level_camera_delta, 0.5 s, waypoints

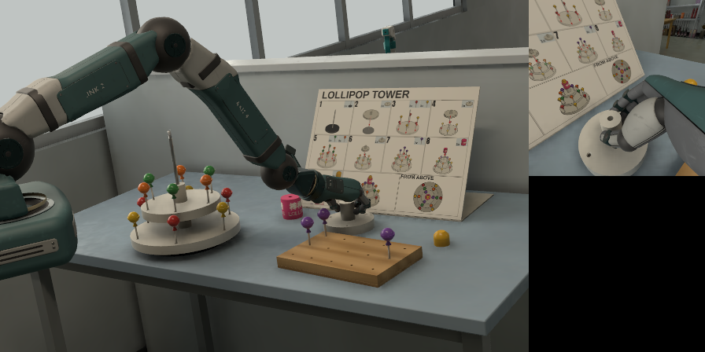R 112 547 1704, 11 71 70, 99 0 -15, 25, tips 15 26 124, 21 66 126, 4 66 125. Base. Camera 598, -3 26 97, 99 13 0

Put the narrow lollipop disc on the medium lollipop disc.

R446361506500494500485t502518495i499487496m500495498 B500500500
